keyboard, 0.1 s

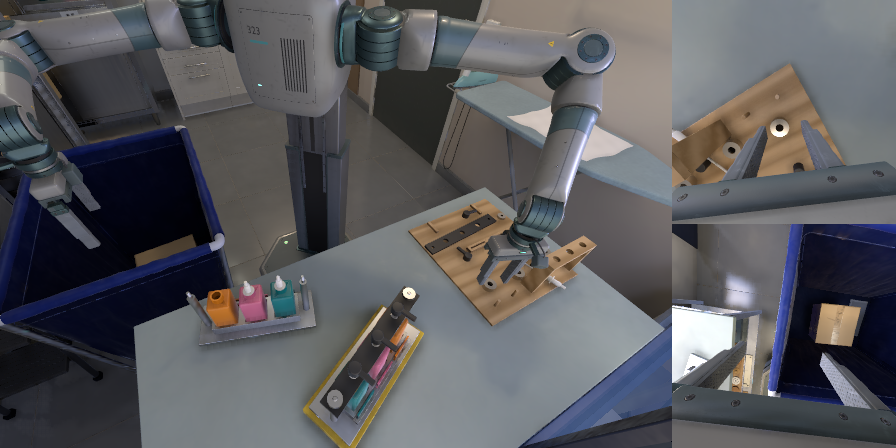R -596 559 504, 0 100 0, -46 0 89, 128. L 450 726 458, 0 100 -1, -100 -1 -8, 59. Base. Camera 789, 1 74 67, 100 -1 0

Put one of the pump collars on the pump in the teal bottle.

-
